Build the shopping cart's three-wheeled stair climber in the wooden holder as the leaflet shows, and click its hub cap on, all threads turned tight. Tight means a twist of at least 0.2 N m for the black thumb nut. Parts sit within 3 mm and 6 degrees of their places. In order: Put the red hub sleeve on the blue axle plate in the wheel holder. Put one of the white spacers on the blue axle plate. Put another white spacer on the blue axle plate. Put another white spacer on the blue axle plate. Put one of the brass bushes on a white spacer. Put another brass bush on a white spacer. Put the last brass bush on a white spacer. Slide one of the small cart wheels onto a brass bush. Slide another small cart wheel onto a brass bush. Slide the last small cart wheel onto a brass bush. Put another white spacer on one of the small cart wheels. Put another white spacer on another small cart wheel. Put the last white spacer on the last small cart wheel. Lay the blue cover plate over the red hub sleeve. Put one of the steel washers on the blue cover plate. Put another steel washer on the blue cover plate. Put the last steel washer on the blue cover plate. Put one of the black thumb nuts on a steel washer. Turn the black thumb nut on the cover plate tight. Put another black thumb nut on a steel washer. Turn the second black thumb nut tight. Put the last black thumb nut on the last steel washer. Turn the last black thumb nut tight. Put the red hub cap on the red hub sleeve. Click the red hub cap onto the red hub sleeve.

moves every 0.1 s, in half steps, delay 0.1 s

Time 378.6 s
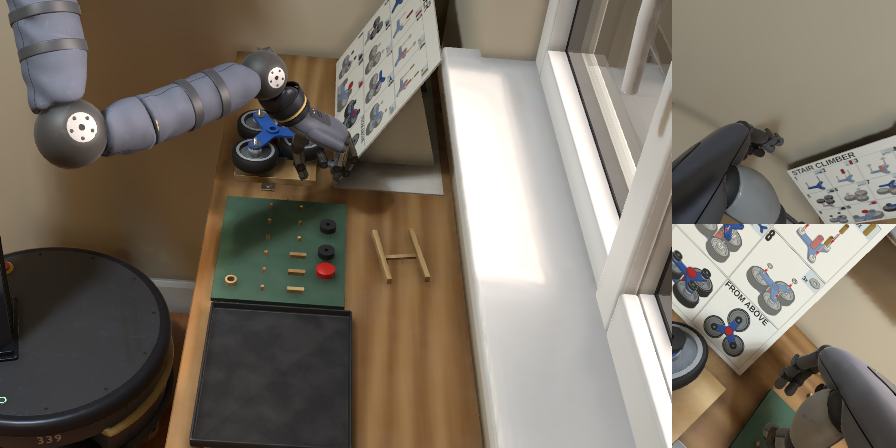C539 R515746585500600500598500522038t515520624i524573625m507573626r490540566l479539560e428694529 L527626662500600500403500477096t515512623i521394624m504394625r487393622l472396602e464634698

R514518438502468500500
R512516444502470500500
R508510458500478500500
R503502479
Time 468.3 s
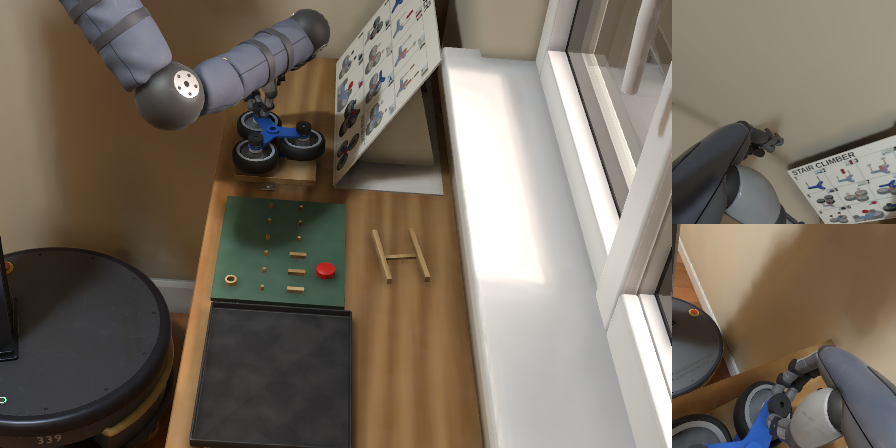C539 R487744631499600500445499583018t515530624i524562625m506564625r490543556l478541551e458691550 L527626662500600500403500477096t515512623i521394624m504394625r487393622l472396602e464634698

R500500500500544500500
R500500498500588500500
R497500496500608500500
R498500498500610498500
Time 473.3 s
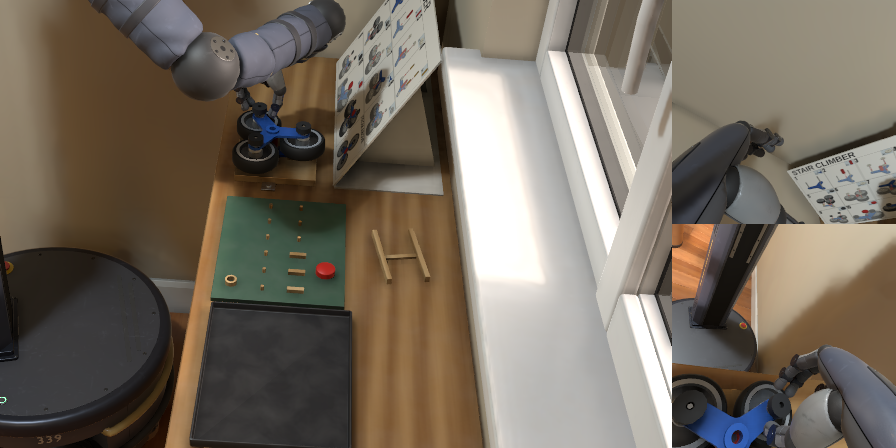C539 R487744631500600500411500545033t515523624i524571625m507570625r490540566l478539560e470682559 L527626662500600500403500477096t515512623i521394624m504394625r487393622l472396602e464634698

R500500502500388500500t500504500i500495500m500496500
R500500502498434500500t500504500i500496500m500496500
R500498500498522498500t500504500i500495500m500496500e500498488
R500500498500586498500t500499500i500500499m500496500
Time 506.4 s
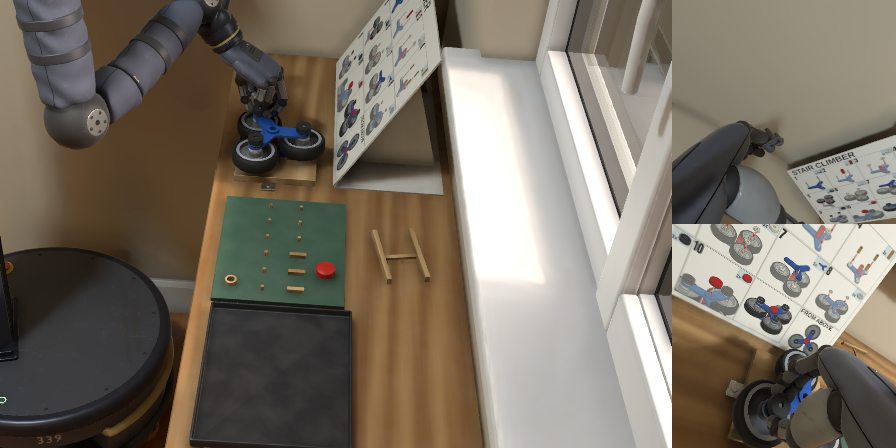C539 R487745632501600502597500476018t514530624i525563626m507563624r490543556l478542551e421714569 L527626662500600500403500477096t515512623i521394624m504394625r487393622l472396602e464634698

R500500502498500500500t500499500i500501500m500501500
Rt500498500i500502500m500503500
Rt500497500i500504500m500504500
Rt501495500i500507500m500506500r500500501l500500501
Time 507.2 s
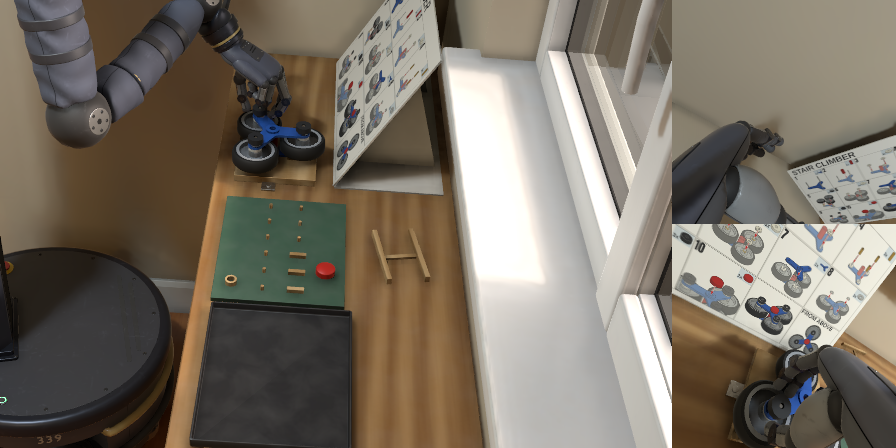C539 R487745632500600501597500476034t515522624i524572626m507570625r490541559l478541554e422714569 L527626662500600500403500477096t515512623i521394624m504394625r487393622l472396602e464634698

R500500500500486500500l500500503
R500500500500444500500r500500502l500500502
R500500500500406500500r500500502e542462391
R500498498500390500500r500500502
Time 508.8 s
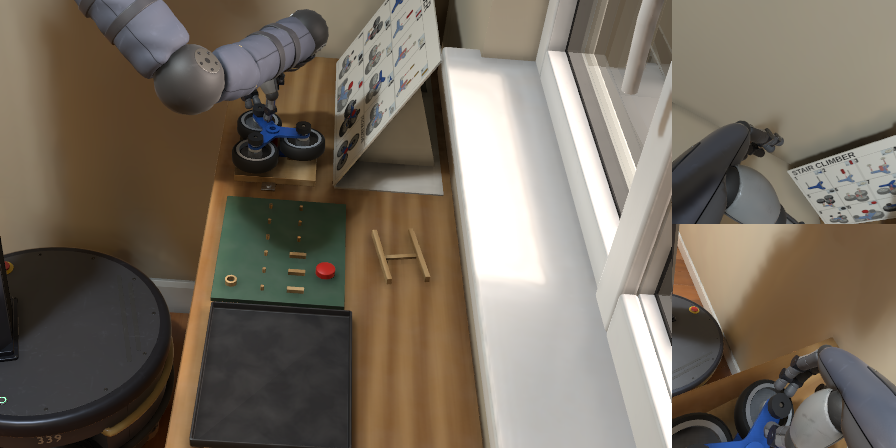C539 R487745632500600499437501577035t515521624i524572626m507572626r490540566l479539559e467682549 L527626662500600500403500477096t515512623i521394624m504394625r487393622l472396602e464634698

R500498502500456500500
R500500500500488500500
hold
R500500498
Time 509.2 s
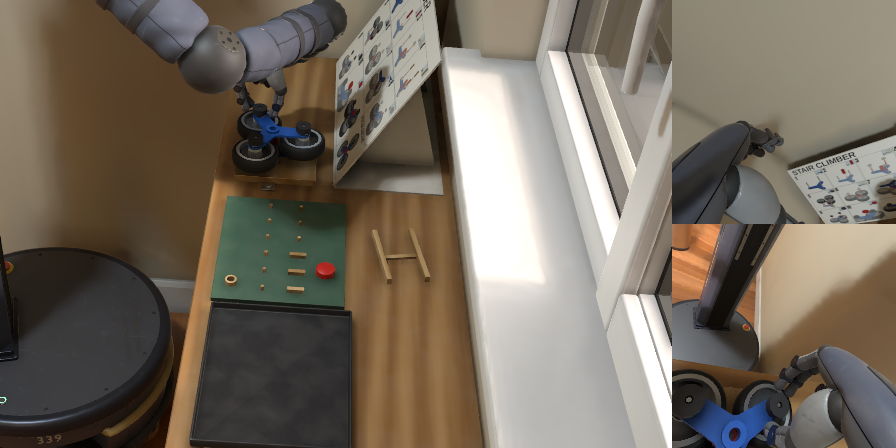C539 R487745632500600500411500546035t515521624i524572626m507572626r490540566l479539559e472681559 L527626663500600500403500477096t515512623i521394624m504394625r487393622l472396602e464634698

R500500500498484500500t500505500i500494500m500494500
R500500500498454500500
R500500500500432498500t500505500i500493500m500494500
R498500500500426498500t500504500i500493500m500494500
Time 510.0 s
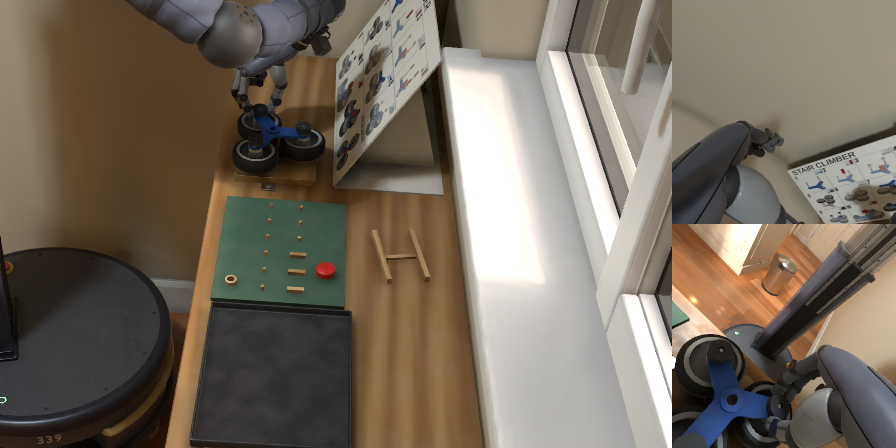C539 R487745632500600500403500477021t515527625i524564626m507563626r490540566l479539559e477678574 L527626662500600500403500477096t515512623i521394624m504394625r487393622l472396602e464634698

R500500498500594500500t501514496i499491498m499492497l501500497
R500500498500612500500r500500497l501500497
R500500500500614500500r500500497l501500498e463514408
R500500500500614500500l500500498
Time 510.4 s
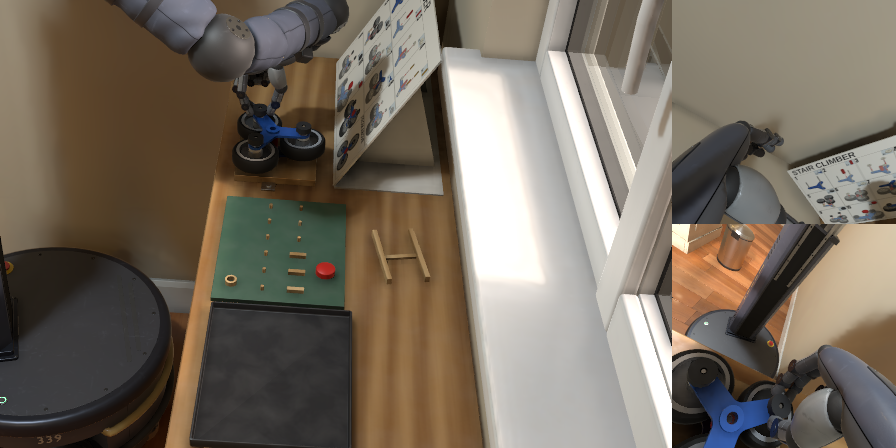C539 R487745632500600499404500527018t514529624i524562626m506563625r491540563l479539557e474680564 L527626662500600500403500477096t515512623i521394624m504394625r487393622l472396602e464634698

R500500500502614500500r499500497l500500498
R500500500502614498500
R500500498500610498500t504513497r500501497l500501498
R500500500502604500500e430528447
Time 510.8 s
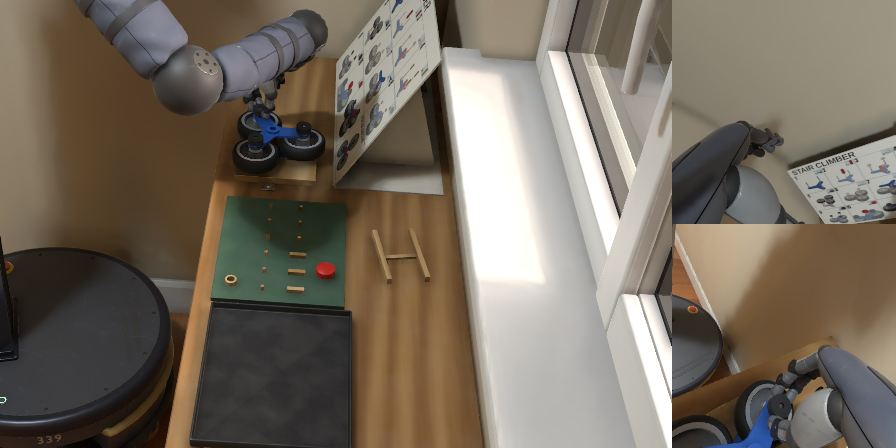C539 R487745632500600499455501589018t514529624i524562626m506562625r490540560l479539554e463682545 L527626663500600500403500477096t515512623i521394624m504394625r487393622l472396602e464634698

R500500500502600500500e424542464
R498500500500596500500i498492497r499501498l500501498
R498500500500594498500
R498500500500600498500e418566523
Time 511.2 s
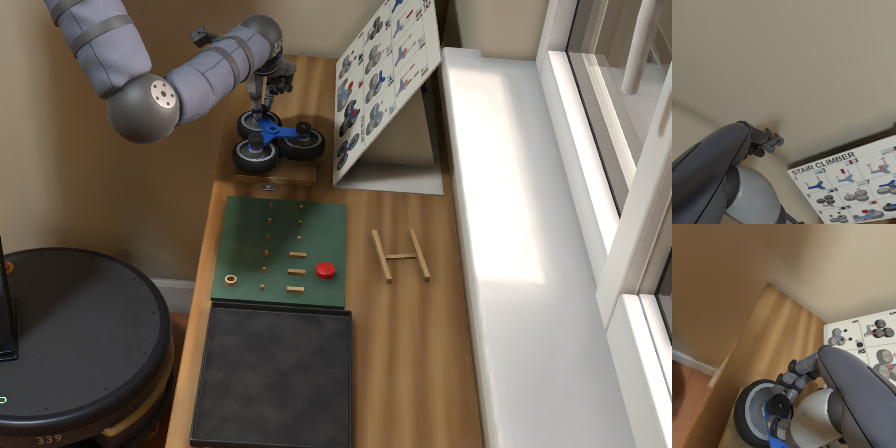C539 R487745632499600499527501596018t515529624i524562626m506562625r490541557l479541552e450689537 L527626662500600500403500477096t515512623i521394624m504394625r487393622l472396602e464634698

R500500500500610498500r500502499l500501499
R500500500500614498500
R500500500500614498500
R500500500500614498500e433564616
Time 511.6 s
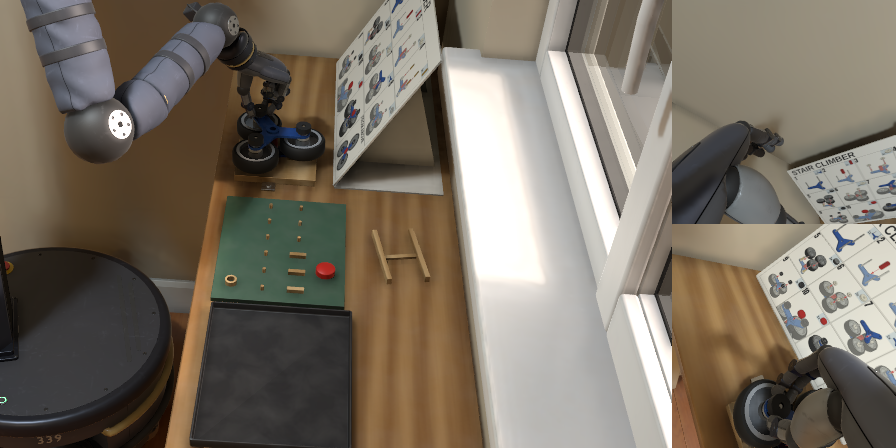C539 R487745632499600500586501551018t514529624i524562625m506562625r490543556l478542551e432704546 L527626662500600500403500477096t515512623i521394624m504394625r487393622l472396602e464634698

R500500500498612500500
R498500500498578500500
R498500500498534498500
Rt507513496
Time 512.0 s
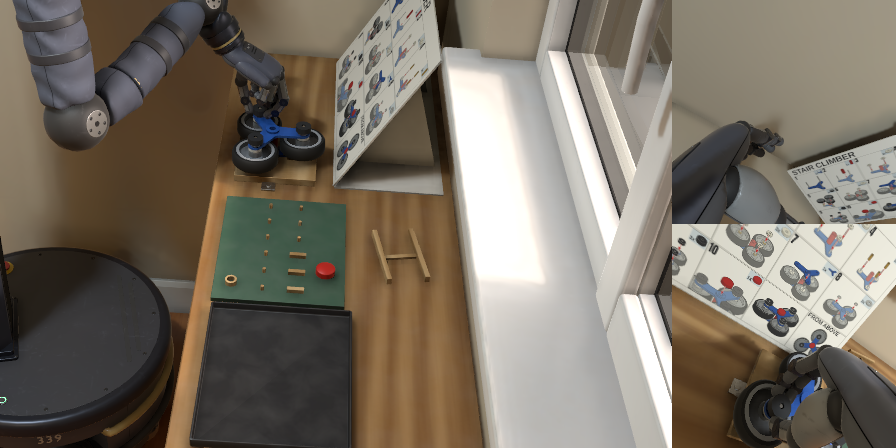C539 R487745632499600501598501481018t512529624i524562625m506562625r490543556l478542550e421714568 L527626663500600500403500477096t515512623i521394624m504394625r487393622l472396602e464634698

hold
hold
hold
Rt505508498i499495499m500497499
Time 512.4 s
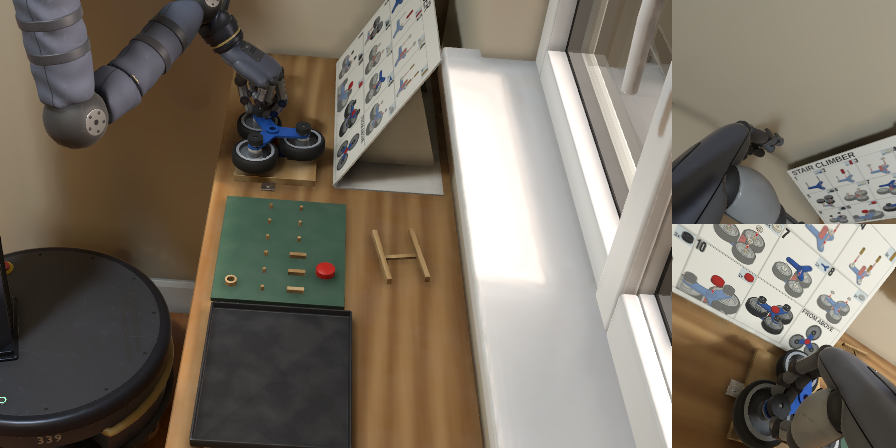C539 R487745632500600501597500478017t512529624i524562625m506562625r490543556l478542550e421714570 L527626662500600500403500477096t515512623i521394624m504394625r487393622l472396602e464634698

Rt501501500i500499500m500499500
Rt500499500i500501500m500501500
Rt500498500i500503500m500503500
Rt500497500i500504500m500504500
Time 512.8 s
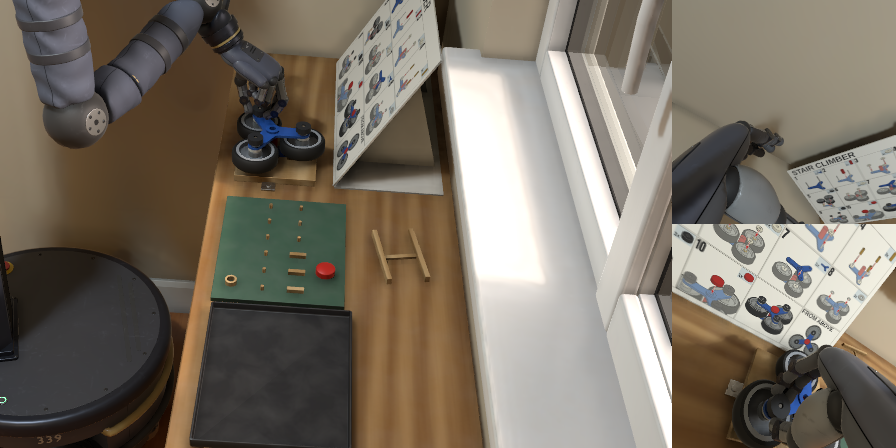C539 R487745632500600501597500478020t511527624i524563626m506563625r490543556l478542550e421714570 L527626662500600500403500477096t515512623i521394624m504394625r487393622l472396602e464634698

Rt501494500i500507500m500507500r500499501l500499501
Rt502495500i500506500m500507500r500499502l501497503
Rt503497500r500498506l500499504
Rr500499504l501498504
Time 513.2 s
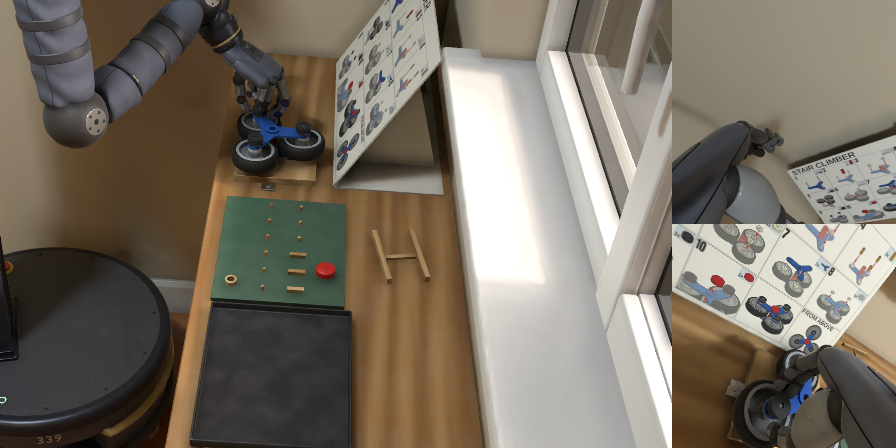C539 R487745632500600500597500477033t513522624i524571626m506570625r490542557l478540552e421714570 L527626662500600500403500477096t515512623i521394624m504394625r487393622l472396602e464634698

Rr500498504l501499505
R500498500500484500500t501500501i499501500r500498503
R500498500500444500500r500499503l500501503e523482434
R500500500500410500500r500500502l500500502
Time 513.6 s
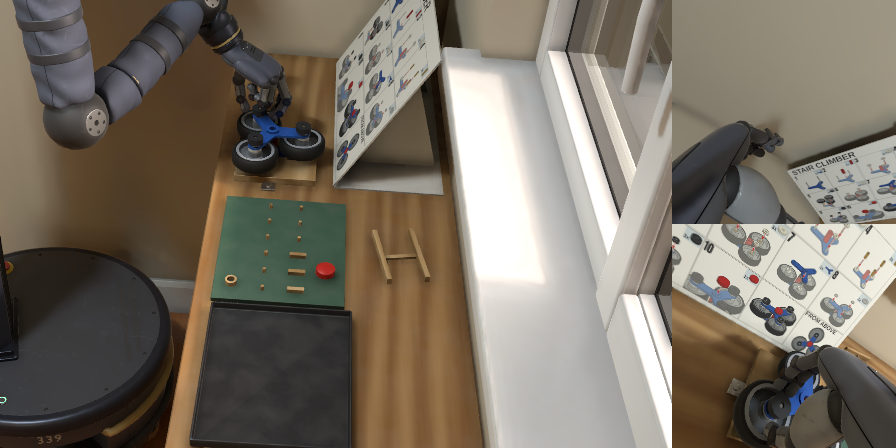C539 R487745632500600500599500487035t515522624i524572626m506572625r490539563l479539558e421714568 L527626663500600500403500477096t515512623i521394624m504394625r487393622l472396602e464634698

R500500498500396500500
R500498498500392502500r500501501e570432393
R500498500502392502500m501500500r500501501
R502498500502394502500r500501501
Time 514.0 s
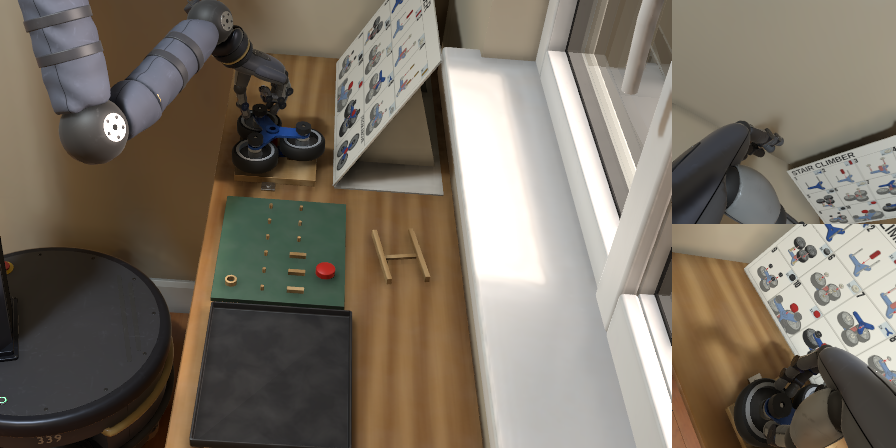C539 R487745632499600499581501559035t515522625i523572626m506572625r490540565l479539559e432704547 L527626662500600500403500477096t515512623i521394624m504394625r487393622l472396602e464634698

R502498500502398500500r500500501
R502498500502402500500
R500498500502402502500e586430496
R500498500502402502500e589432516
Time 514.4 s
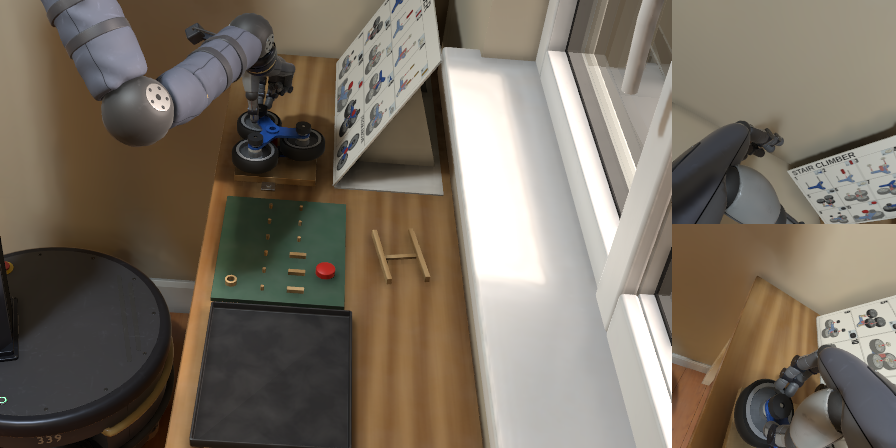C539 R487745632500600499520501598035t515522625i523572626m507572625r490540566l479539559e449689537 L527626662500600500403500477096t515512623i521394624m504394625r487393622l472396602e464634698

R504498497500400502500
R502498500500396502500
R500498502502392502500
R500498502502392502500
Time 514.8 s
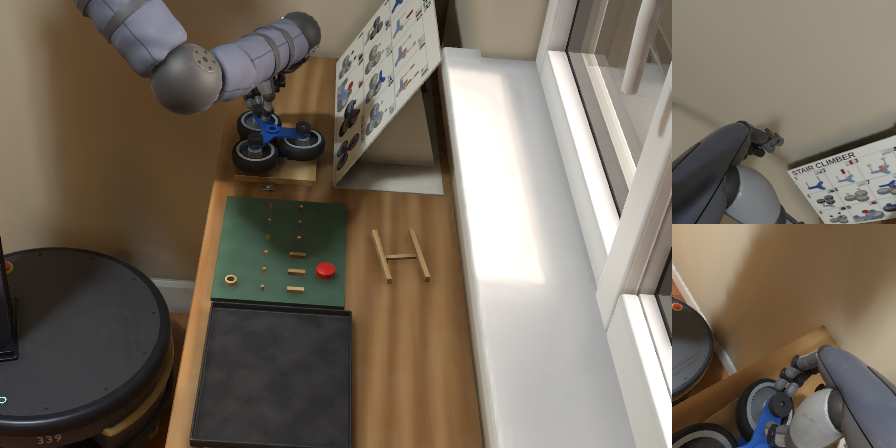C539 R487745631500600499448501586035t515522625i523572626m507572625r490540566l479539559e465680544 L527626662500600500403500477096t515512623i521394624m504394625r487393622l472396602e464634698

R500498502500394500500
R498498502498394500500
R500498502498392500500e541480591
R500498500498396500500
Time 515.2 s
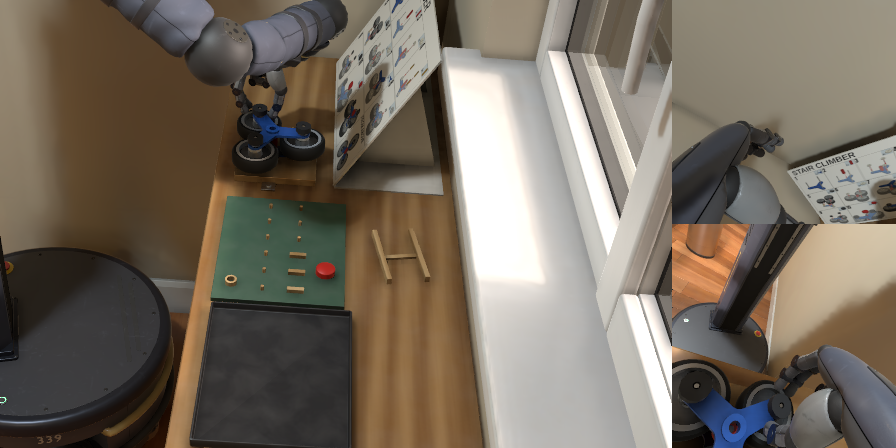C539 R487745632500600500403500524035t515522625i523572626m507572625r490540566l479539559e474679561 L527626662500600500403500477096t515512623i521394624m504394625r487393622l472396602e464634698

R500498500498432500500
R500500500498474500500
hold
hold
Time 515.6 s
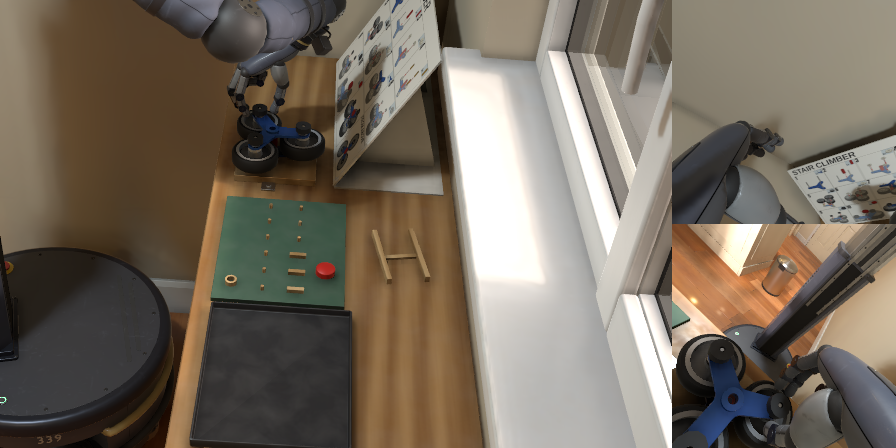C539 R487745632500600500401500484035t515522625i523572626m507572625r490540566l479539559e478676573 L527626663500600500403500477096t515512623i521394624m504394625r487393622l472396602e464634698

Rt500504500i500496500m500497500
Rt500506500i500494500m500495500
R500500502502500500500t500506500i500494500
Rt500506500i500494500m500495500
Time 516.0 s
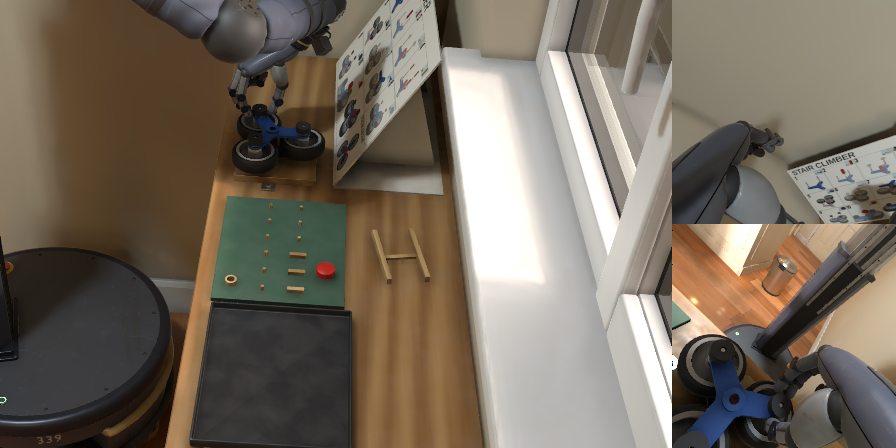C539 R487745632500600500401500484026t515526625i523568626m507568625r490540566l479539559e478676573 L527626662500600500403500477096t515512623i521394624m504394625r487393622l472396602e464634698

R500500498500500500500t500505500i500494500m500495500
Rt500500499i500498499m500495500
Rt501507498i500496499m499498499
Rt502519494i499491497m499493497r500501498l500501498
Rt503529489i498486495m499489494r500500497l501500497
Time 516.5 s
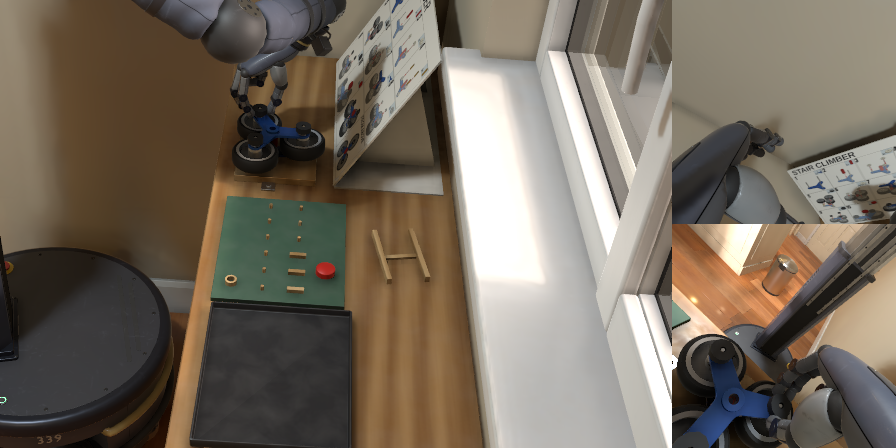C539 R487745632500600500401500484020t515529624i524563626m506565625r490540566l479539559e478676573 L527626662500600500403500477096t515512623i521394624m504394625r487393622l472396602e464634698

R500500500t503530488i498486495m500487494r500500497l501501497
Ri498486495r500500497l501501497
Rm500487494r500500497
Ri497486495r500500497l500500498
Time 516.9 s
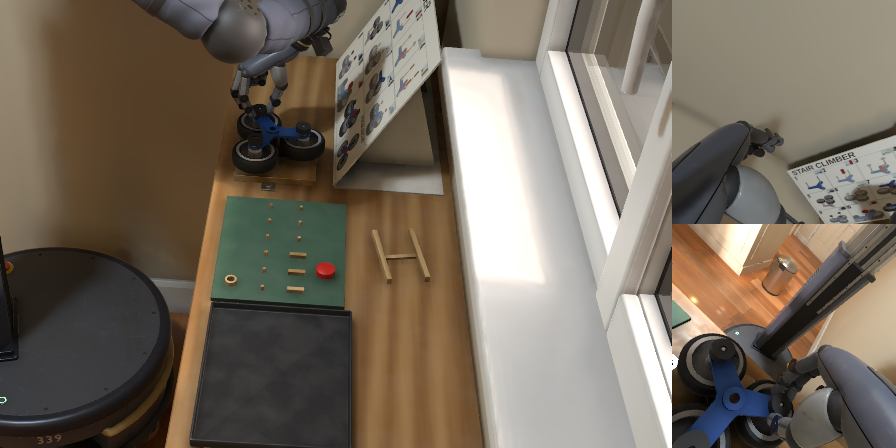C539 R487745632500600500401500484017t515531624i525562625m507564625r490540562l479540555e478676573 L527626662500600500403500477096t515512623i521394624m504394625r487393622l472396602e464634698

Rr500500497l500500498
R500500500500524500500
R500500500500568500500r500501497l500501498
R500500500500576500500
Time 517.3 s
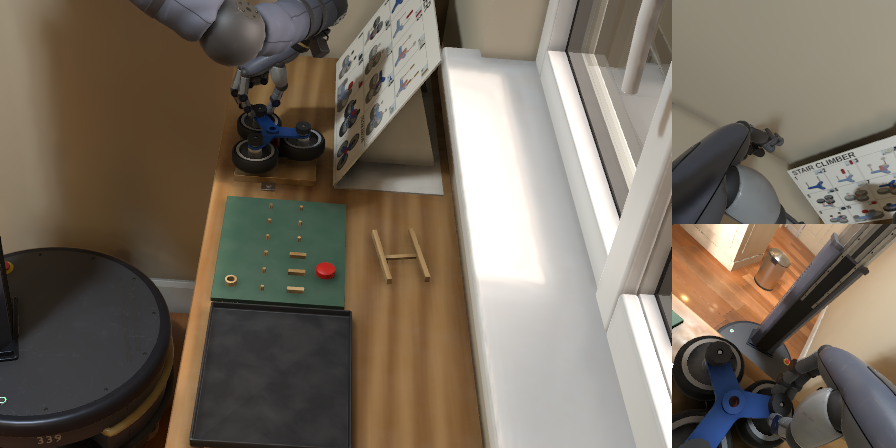C539 R488745632500600500400500497017t514531624i524562625m507565625r491540559l479540553e478676572 L527626663500600500403500477096t515512623i521394624m504394625r487393622l472396602e464634698

R498500500500544500500t507528489m499486494l500501498
Rt510528489m499485494r499501499
hold
Rt513528489r499502499
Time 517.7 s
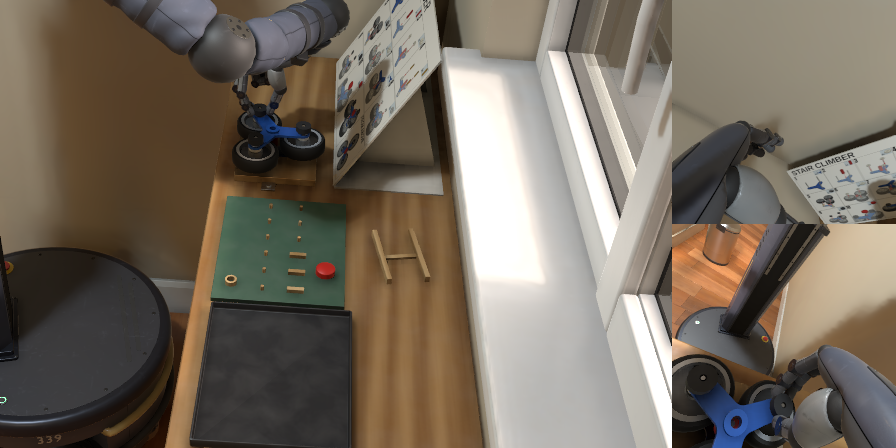C539 R487745631500600499403500525016t509532623i524561625m507565625r490542556l478541551e475678564 L527626662500600500403500477096t515512623i521394624m504394625r487393622l472396602e464634698

R501500504502508500500e501494494
R501500504502524500500
R501500504500526500500
R500500502500514500500
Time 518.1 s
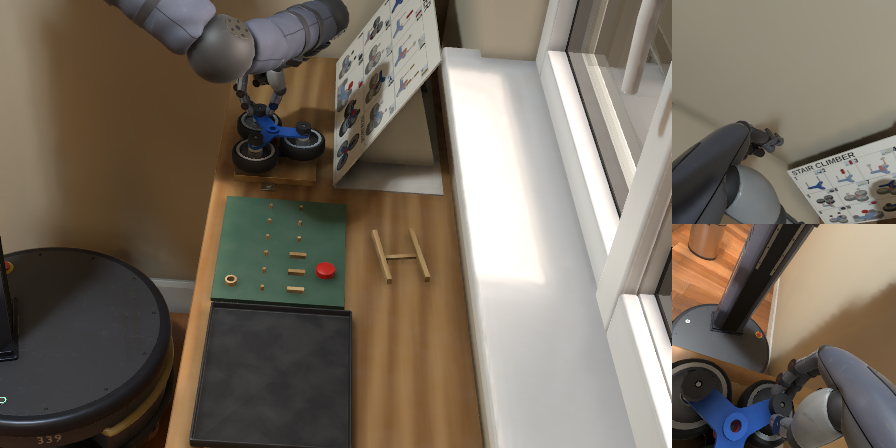C539 R487745631500600500406500535016t512531624i525562625m507565625r490543556l478541551e475678562 L527626662500600500403500477096t515512623i521394624m504394625r487393622l472396602e464634698

hold
Rt512529488i497486495
hold
R501500504500518498500
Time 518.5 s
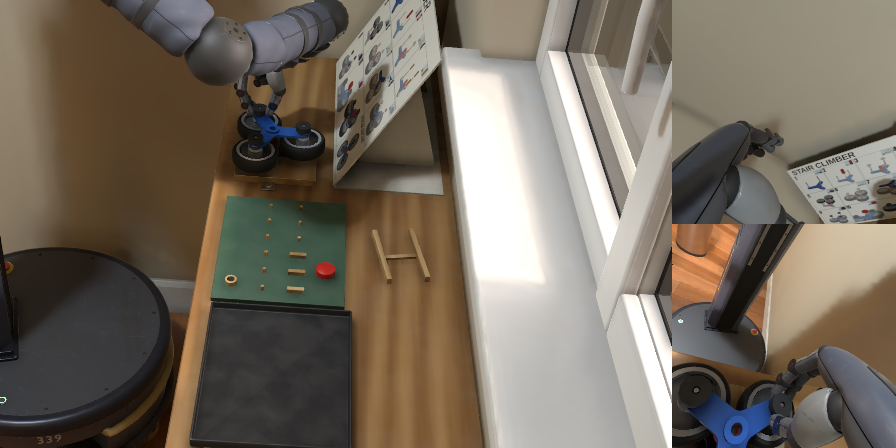C539 R487745632500600500408500538016t513531624i525561625m507565625r490543556l478541551e474678561 L527626662500600500403500477096t515512623i521394624m504394625r487393622l472396602e464634698

R501500504500546498500
R500500502502550500500
R500500502502528500500
hold
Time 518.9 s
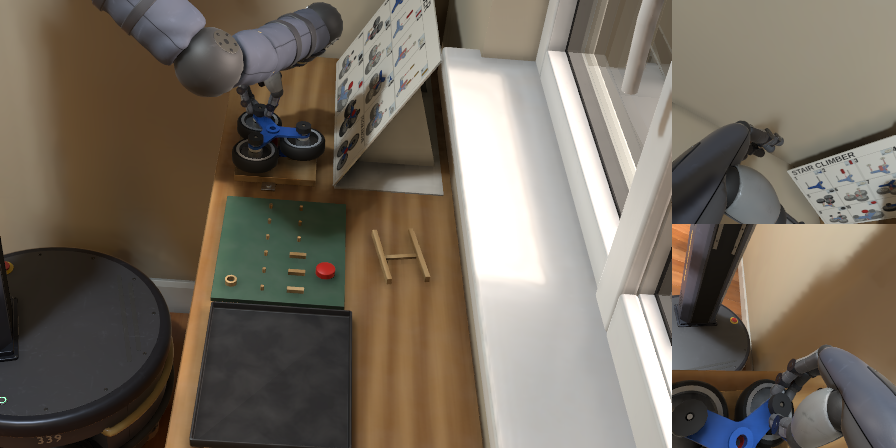C539 R487745632500600500420500560016t513531624i525562625m507564625r490543556l478541551e471679555 L527626662500600500403500477096t515512623i521394624m504394625r487393622l472396602e464634698

Rt513529488
hold
R500500502500516500500
R500502502500542500500
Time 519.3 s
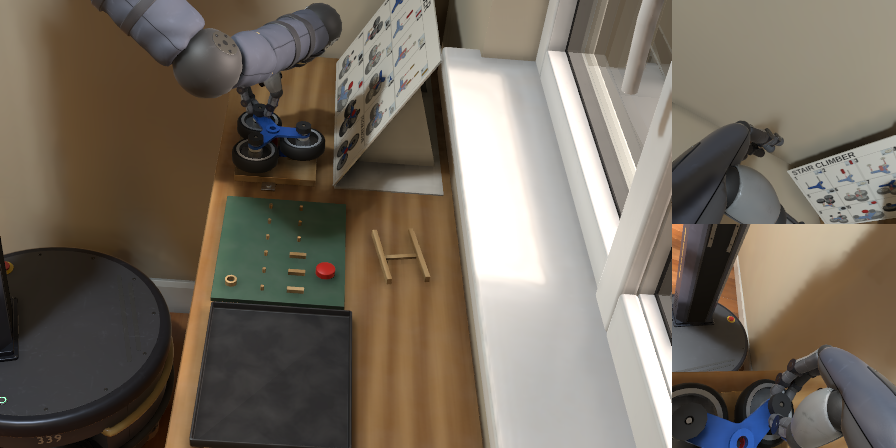C539 R487745632500600500421500562016t514531624i525562625m507564625r490543556l478541551e471679554 L527626662500600500403500477096t515512623i521394624m504394625r487393622l472396602e464634698

R500500502500546500500t513529488i495485495
R500500502500528500500
hold
hold
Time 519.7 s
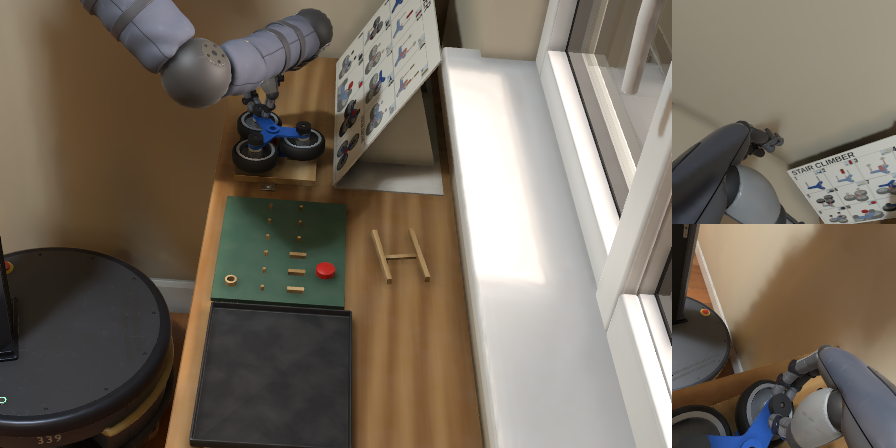C539 R487745632500600499438500579017t513531624i524562625m507564625r490543556l478541551e468680549 L527626662500600500403500477096t515512623i521394624m504394625r487393622l472396602e464634698

R503502504500530498500
R502502502500554498500
R502500502502544500500e483496468
Rt514530487i497483493
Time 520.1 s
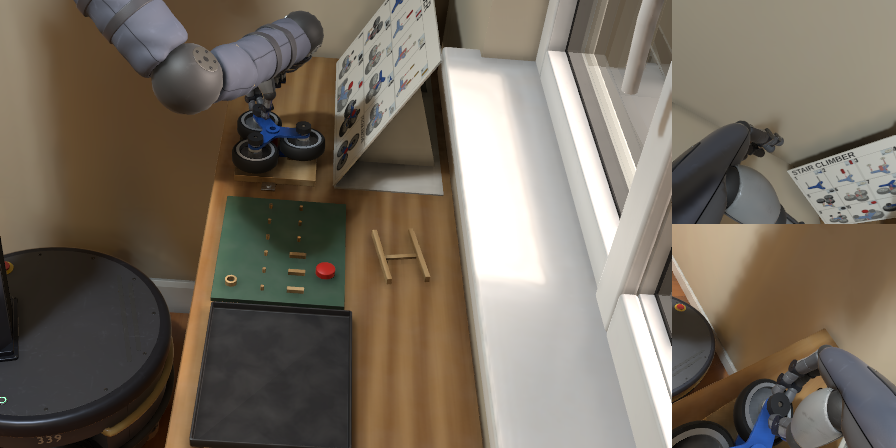C539 R488745632500600499457501591017t513531624i523563626m507562624r490543556l478541551e465680545 L527626662500600500403500477096t515512623i521394624m504394625r487393622l472396602e464634698

hold
hold
R498500500500504498500
R498500500500508500500
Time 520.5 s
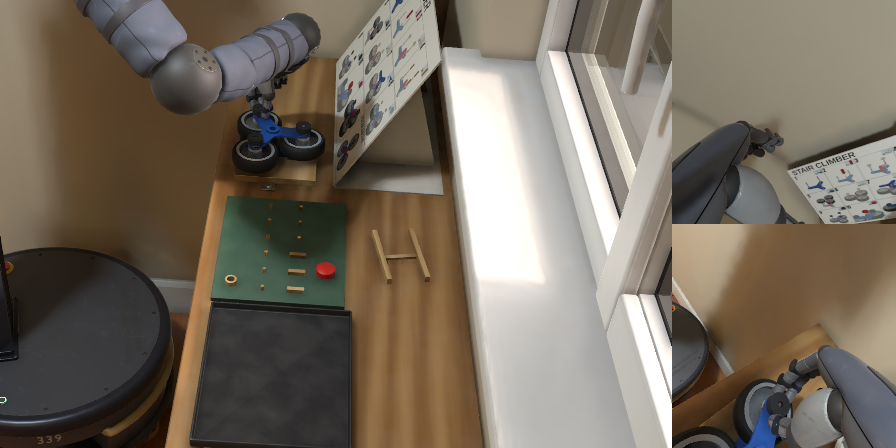C539 R488745632500600500460500592016t513531624i523563625m507562624r490543556l478541551e465679543 L527626662500600500403500477096t515512623i521394624m504394625r487393622l472396602e464634698

R498502500500508500500
R498500500500508500500
Rt516530487m498489495
R498500500500506500500
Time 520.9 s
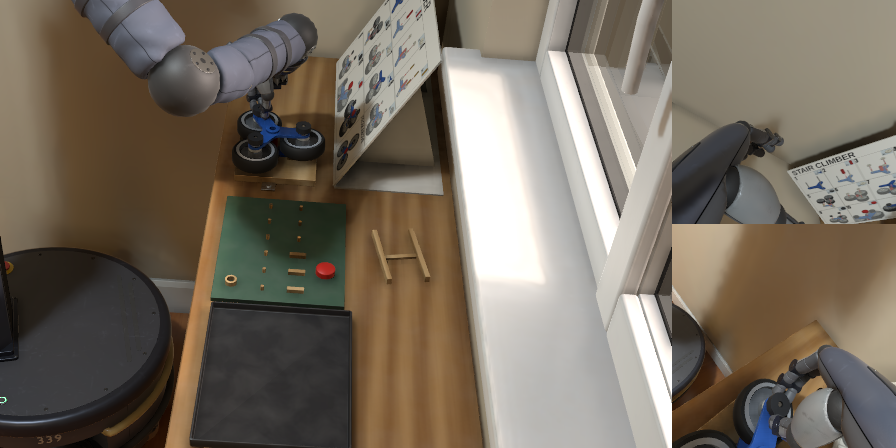C539 R488745632500600500464500593016t513531624i523563625m507562624r490543556l478541551e464679542 L527626662500600500403500477096t515512623i521394624m504394625r487393622l472396602e464634698

R498500500500506500500
R498500502500506500500
hold
hold
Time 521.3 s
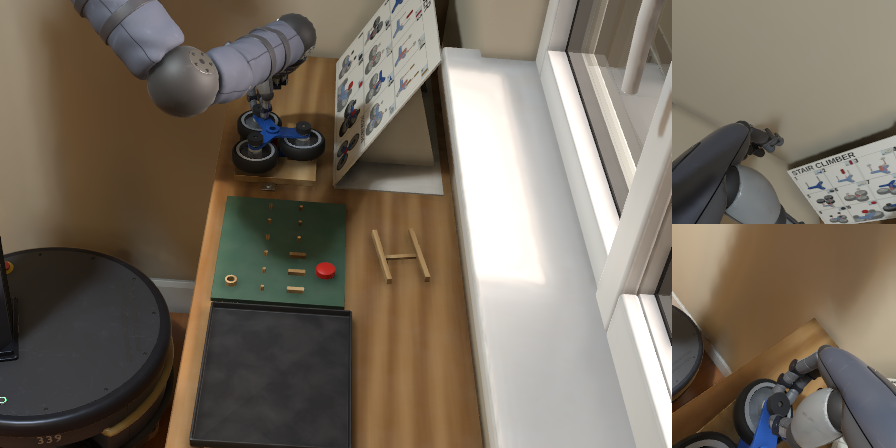C539 R488745632500600500467500594016t513531624i523563625m505562624r490543556l478541551e464679542 L527626662500600500403500477096t515512623i521394624m504394625r487393622l472396602e464634698

Rt513523492i498487496m500492497
R498500500t505508498i499496499m500497499
Rt500499500i500501500m500501500
Rt500498500i500502500m500502500
Rt501497500i500504500m500503500
Rt502497500i500504500m500504500
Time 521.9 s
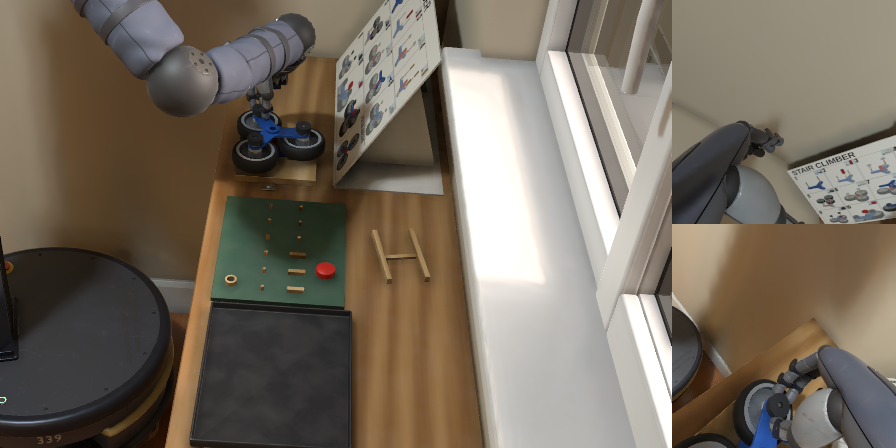C539 R488745632500600500467500594020t511528624i523564626m505563624r490543556l478541551e464680542 L527626662500600500403500477096t515512623i521394624m504394625r487393622l472396602e464634698

Rt503492500i500506500m500507501r500498504l500500503
Rt503494500i500505500m501506501r500499503l500499503
Rt502497500r500498507l501498506
Rl500499504
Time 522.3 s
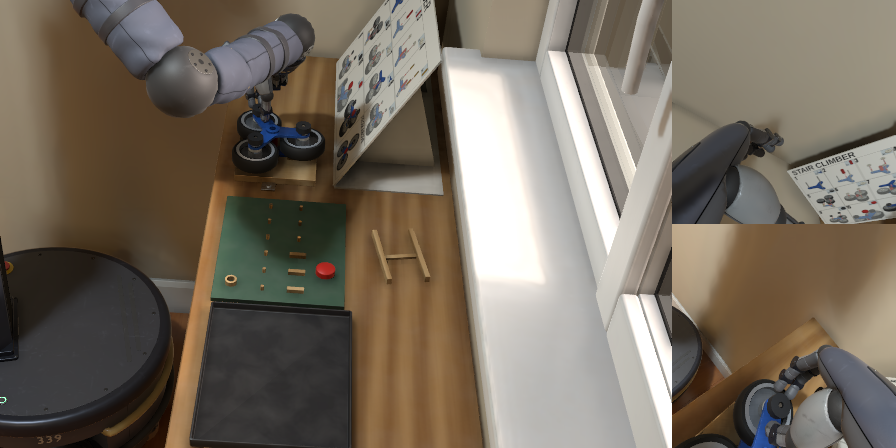C539 R487745632500600500468500595033t514522624i523571626m506570625r490542559l478541553e464680542 L527626662500600500403500477096t515512623i521394624m504394625r487393622l472396602e464634698

R500500500500496500500m500501500r500500504l500500503
R500500500500470500500r500500502l500500502
R500498500500444500500r500500502
R500496500500430500500
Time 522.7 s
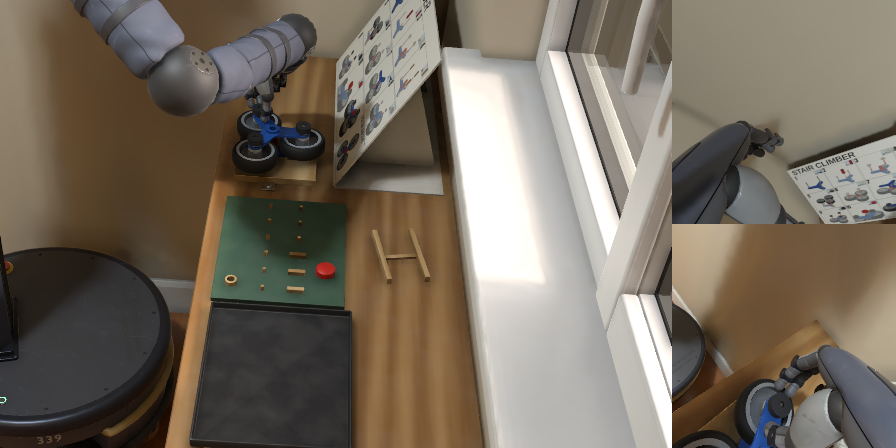C539 R487745632500600500459500591035t515521624i523572626m506572625r490541564l478540558e465680543 L527626662500600500403500477096t515512623i521394624m504394625r487393622l472396602e464634698

R500496500500432500500l501500501
R500498500500458500500r500500501
R498500500500484500500
hold
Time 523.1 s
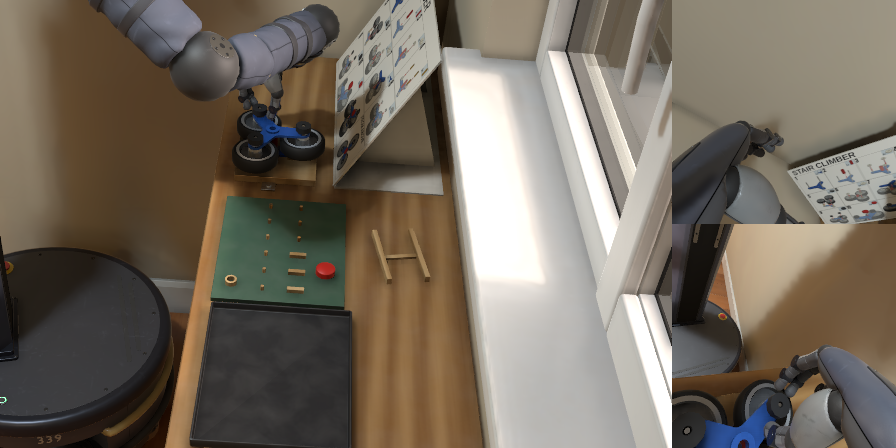C539 R487745632500600500425500566035t515521624i523572626m506572625r490541566l479540559e470679552 L528626663500600500403500477096t515512623i521394624m504394625r487393622l472396602e464634698

hold
R502500500t500504500i500495500m500496500l500499500
Rt500505500i500494500m500495500
Ri500494500m500495500
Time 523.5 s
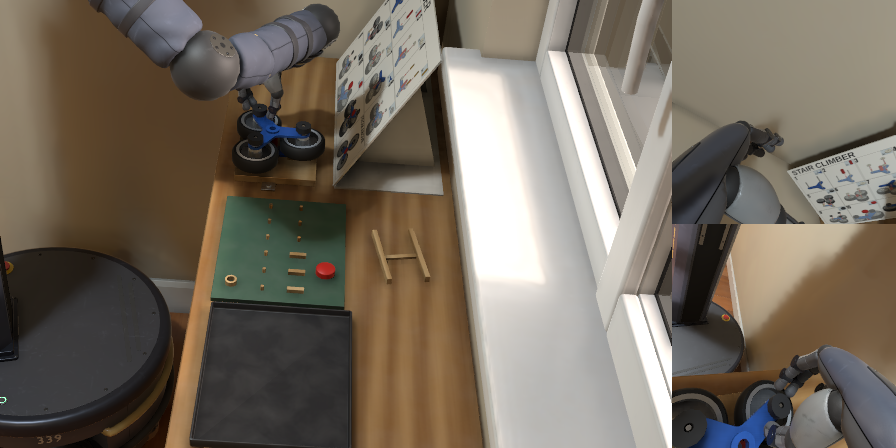C539 R487745632500600500424500565033t515522624i523571626m506571625r490541566l479539559e470679553 L527626662500600500403500477096t515512623i521394624m504394625r487393622l472396602e464634698

Rt500504500i500494500m500495500
Rt500504500i500494500m500495500
Rt500504500i500499499m500495500
R500502500t500500499i500497499m500499500
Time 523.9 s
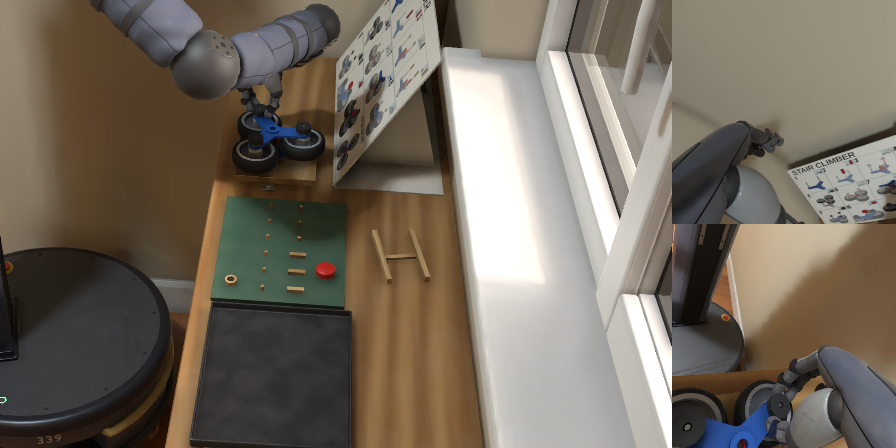C539 R487745632500600500424500565022t515528624i524564626m506565626r490540566l479539559e470679553 L527626662500600500403500477096t515512623i521394624m504394625r487393622l472396602e464634698

Rt501511497i499492498m500495498r500500499l500501499
Rt502519494i498487497m500491496r500500497l501500497
Rt502520494m500490496l501501497
Rt502521494i498488496r500500497
Rt502521493i498488496m499490496r500500497l501501498
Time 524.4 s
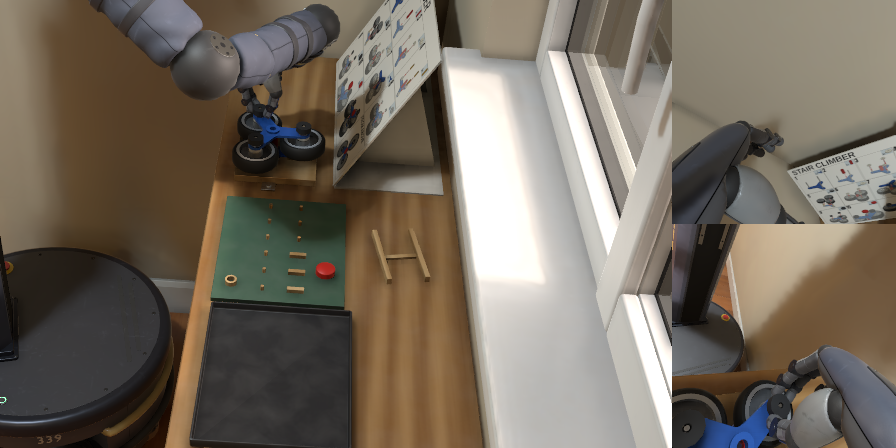C539 R487745632500600500424500565018t515529624i524562626m506563625r490540564l479539557e470679553 L527626662500600500403500477096t515512623i521394624m504394625r487393622l472396602e464634698

Rl500500498
Rt502522493i498487496r500500497l500500498
R500500500498526500500t502523492i498487495m500489495l500500498
R500502500498570500500r500501497l500501498
R500500500500576500500t503524491i497486495l500501498e468498442
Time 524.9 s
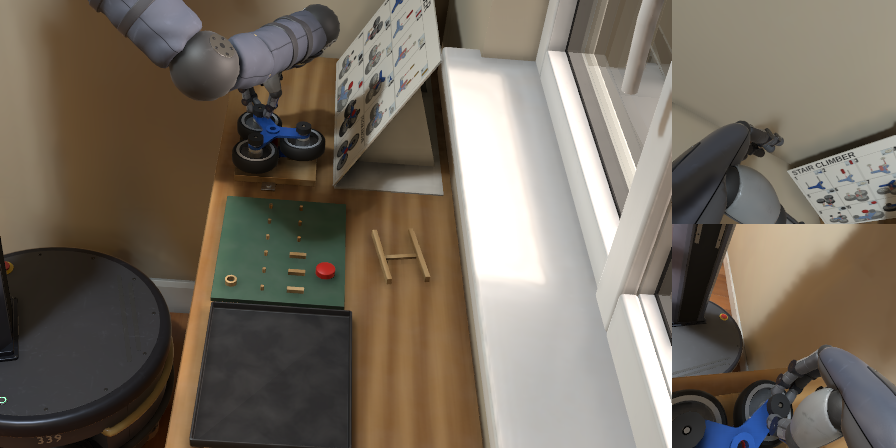C539 R487745632500600499429500570017t515530624i524562626m506562625r490540560l479540554e469679551 L527626663500600500403500477096t515512623i521394624m504394625r487393622l472396602e464634698

R502500500502542500500t506526490i497486495m500488495r500501498l500501498
Rt510527490m499486494r500501498
R504500501t512527490m499485493l500501499
Rt513527490i496486495r500501499
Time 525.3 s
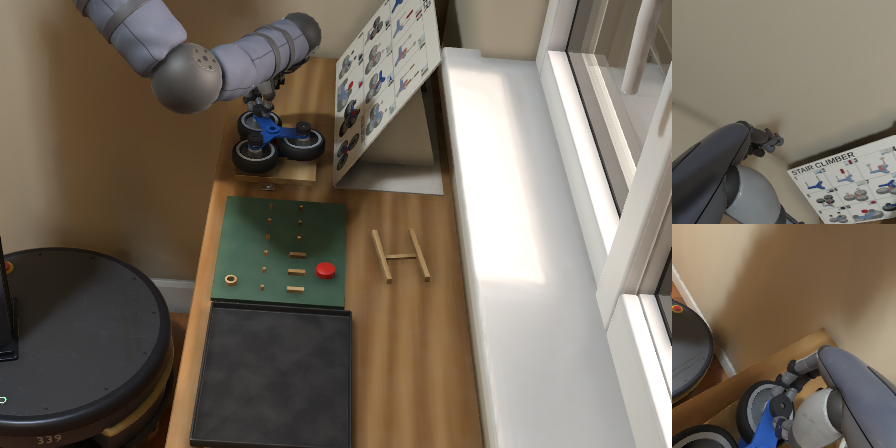C539 R487745631499600500456500590015t509531623i525560625m506563625r490541557l478541551e465679544 L527626662500600500403500477096t515512623i521394624m504394625r487393622l472396602e464634698

hold
R504500501500502498500
R504500501500506498500t514527489r499501499
R504500501500508500500
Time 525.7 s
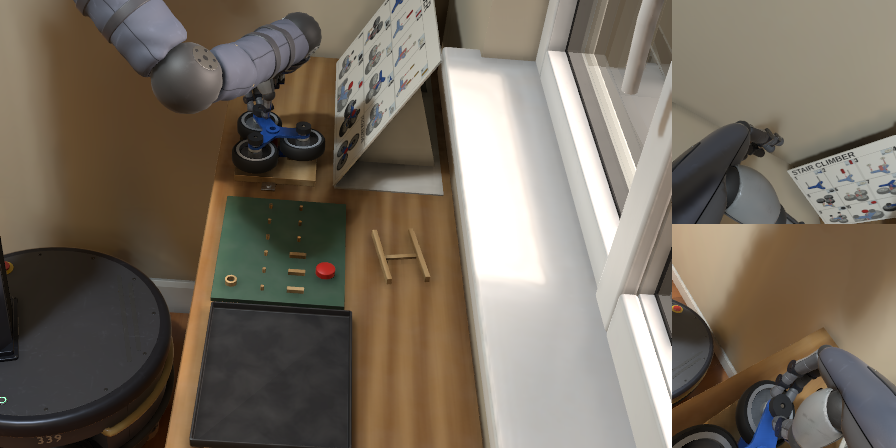C539 R487745631500600499456500590015t509531623i525560625m506563625r490542556l478542551e465679544 L527626662500600500403500477096t515512623i521394624m504394625r487393622l472396602e464634698

R504500501500508500500
Rt515527489i496485494
R504500501500506498500
Rt516528489i496484494
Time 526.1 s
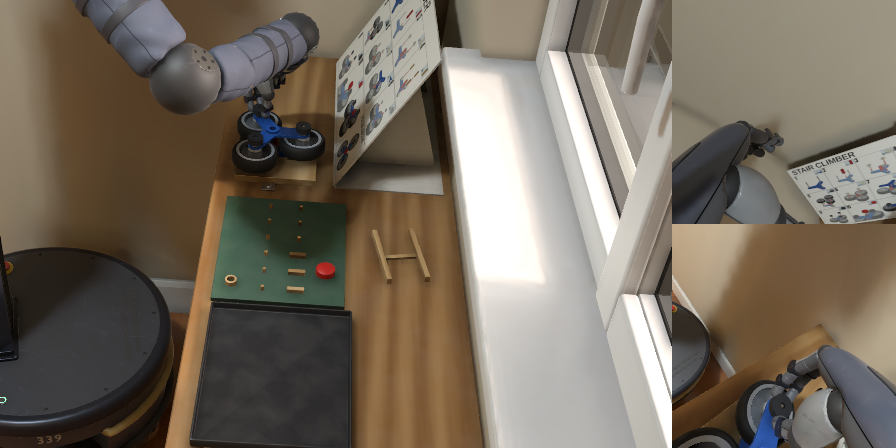C539 R487745631499600499460500592016t509531623i525561626m506563625r489543556l478542551e465679543 L527626662500600500403500477096t515512623i521394624m504394625r487393622l472396602e464634698

R504500501500506500500
hold
Rt516528488i496482493m500488494
hold
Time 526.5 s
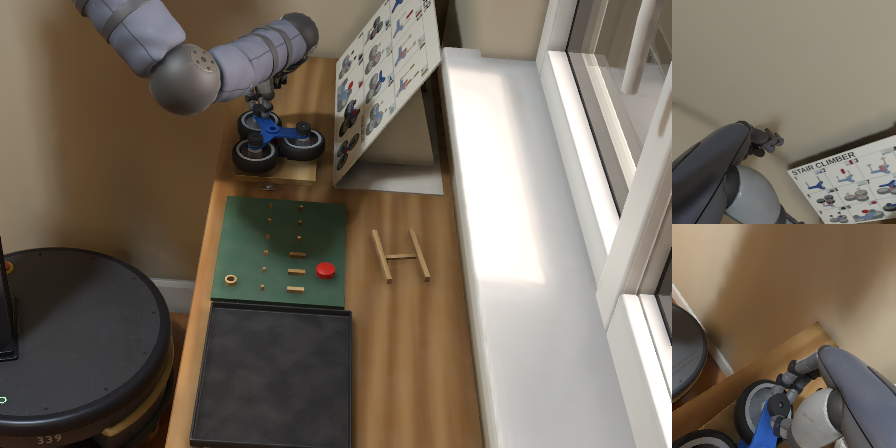C539 R487745632499600499463500593016t511531624i525562626m506562624r489543556l478542551e464679543 L527626662500600500403500477096t515512623i521394624m504394625r487393622l472396602e464634698

hold
R500502500500504500500
R500502500500506500500
R500500498500508500500
R500500500500508498500t516529488m499488495
